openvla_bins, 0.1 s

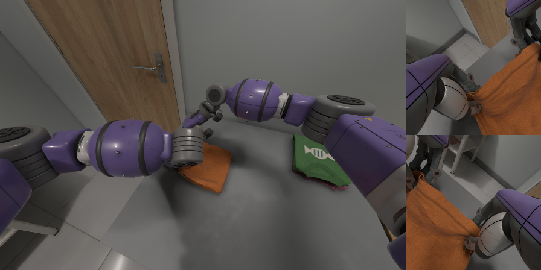R -33 23 572, 10 75 65, -99 -1 15, 1, tips 18 42 123, 23 58 125, 4 57 125, -13 52 122. L -84 112 487, 14 66 74, 84 32 -45, 0, tips 16 -43 123, 27 -53 125, 4 -56 125, -13 -50 122. Base. Head -11 47. Camera 1282, 0 -68 -73

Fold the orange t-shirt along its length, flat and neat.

129 124 123 129 126 130 0 128 128 128 128 128 128 128 128 128 128 128 128 129 124 123 128 128 128 0 128 128 128 128 129 127 128 128 128 128 128 128 128 128 128 128 128
